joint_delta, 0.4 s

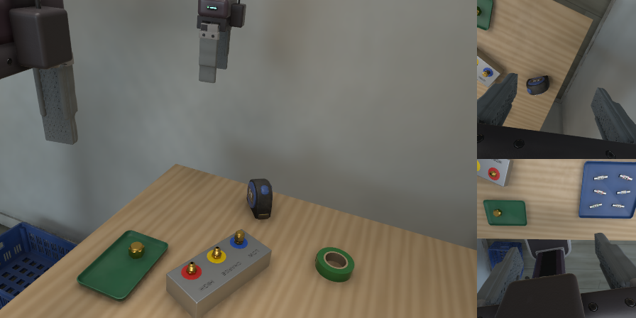R joints -5 23 29 100 0 28 5, 427 -155 284, 0 0 -100, 0 -100 0, 94. L joints 10 40 16 88 0 35 -10, 494 265 267, 0 0 -100, 0 100 0, 94. Torso joints 891. Camera 629 -383 434, -10 88 -47, 98 16 10

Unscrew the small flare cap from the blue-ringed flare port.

R500497501498500505500500 L500500497500500504500500 T488
